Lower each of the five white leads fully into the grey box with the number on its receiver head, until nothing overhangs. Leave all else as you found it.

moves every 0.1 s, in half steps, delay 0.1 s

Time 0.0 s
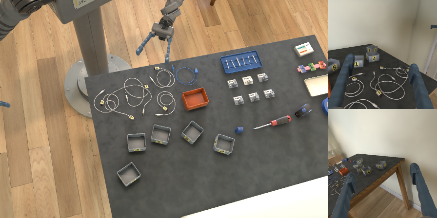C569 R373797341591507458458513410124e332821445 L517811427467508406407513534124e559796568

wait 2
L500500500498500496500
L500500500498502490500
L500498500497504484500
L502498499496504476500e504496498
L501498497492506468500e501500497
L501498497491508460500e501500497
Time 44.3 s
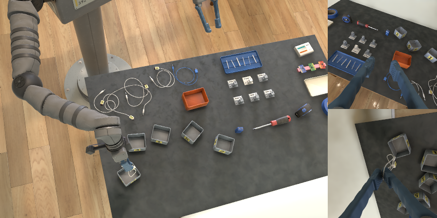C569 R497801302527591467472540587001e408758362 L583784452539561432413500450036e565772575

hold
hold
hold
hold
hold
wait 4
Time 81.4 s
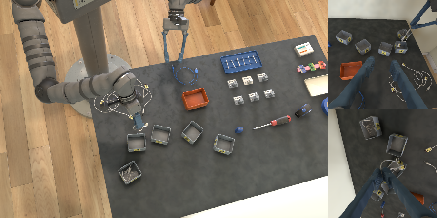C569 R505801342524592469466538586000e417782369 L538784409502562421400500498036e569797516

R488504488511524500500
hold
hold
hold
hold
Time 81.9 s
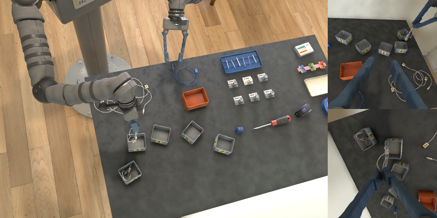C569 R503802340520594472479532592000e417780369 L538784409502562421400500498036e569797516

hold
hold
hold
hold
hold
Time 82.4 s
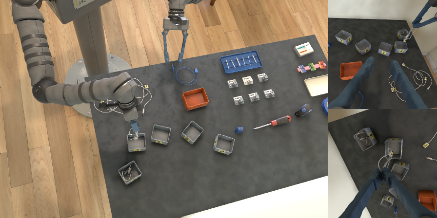C569 R503801340520594472479532592000e417780369 L538784409501562421400500498036e569797516

hold
hold
hold
hold
hold
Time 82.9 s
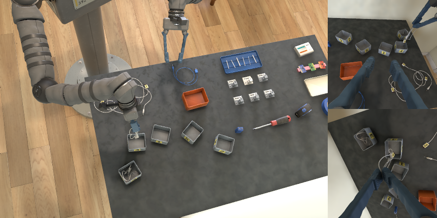C569 R503802340520594472479532592000e417780369 L538784409502562421400500498036e569797516

hold
hold
hold
hold
hold
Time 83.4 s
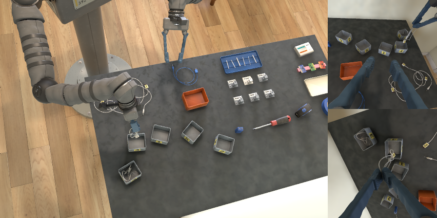C569 R503802340520594472479532592000e417780369 L538784409502562421400500498036e569797516

hold
hold
hold
R505500498e511504504
R509500496
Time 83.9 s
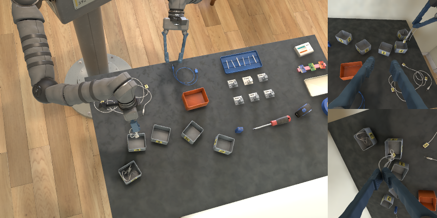C569 R503802340520594472479532592000e417780369 L538784409501562421400500498036e569797516

R513506494
R513516494
R509540496
R503564497
R500588500
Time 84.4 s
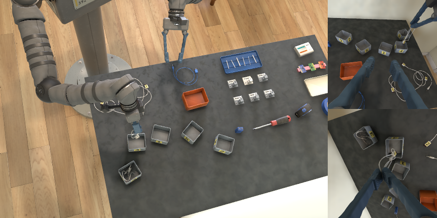C569 R505805339520594472479532592000e419784371 L538784409502562421400500498036e569797516

R500598500499496503500e489564525
R502602499496482506500
R502596499492460512500
R502586499488432521500
R502576499485406529500
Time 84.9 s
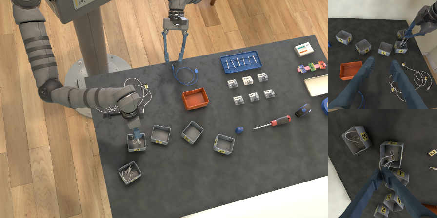C569 R505824339519594472470532590000e418794375 L538784409502562421400500498036e569797516

R503570497483388534500
R503566497482380537500
R503564497481376535500
R504564498481374535500
R503564497480374533500
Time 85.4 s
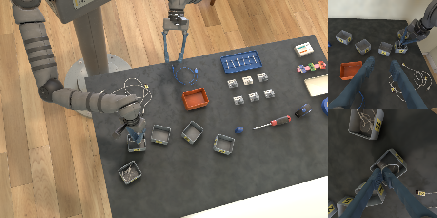C569 R506840338517595475407523528000e417798376 L538784409502562421400500498036e569797516

R502562495481378531500
R502554495481394526500
R502544495485414520512
R502536499491442513500 L500500500
R500536500495468509500
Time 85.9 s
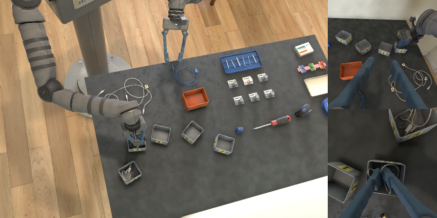C569 R506848337517595475410505456000e416798376 L538784409502561421400500498036e569797516

R496536502501486506500
hold
hold
R501536506
R501534506
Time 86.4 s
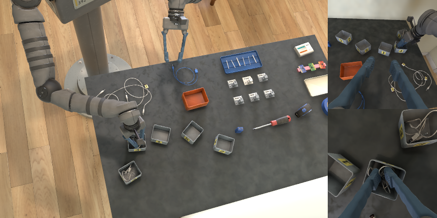C569 R506848337518595475417501444010e415797376 L538784409502561421400500498036e569797516

R500526509
R494512511
R491492515
R489468520e494496496
R488444523501500502514
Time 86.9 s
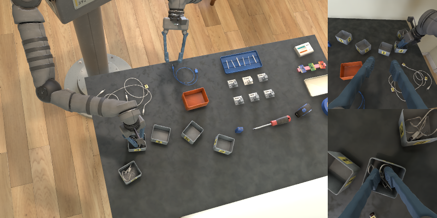C569 R505848338517596476418501443012e414797375 L538784409502562421400500498036e569797516

R490430518
R491434513 L500500500
R493452508
R495470504
hold
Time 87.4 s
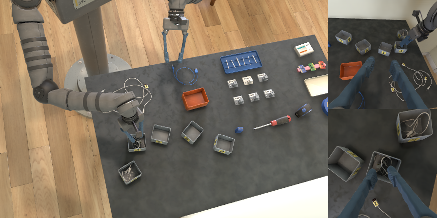C569 R503836342517595476418500443026e413794373 L538784409501561421400500498036e569797516

hold
hold
hold
R510506489500500500474
R520514476
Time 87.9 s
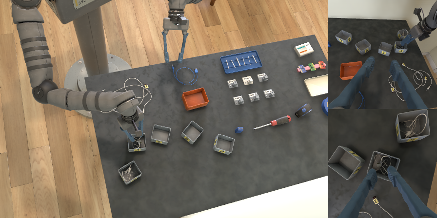C569 R503835342517596476417500444026e413793373 L538784409501562421400500498036e569797516

R530522460
R533526452
R528524461
R519522474
R508520494
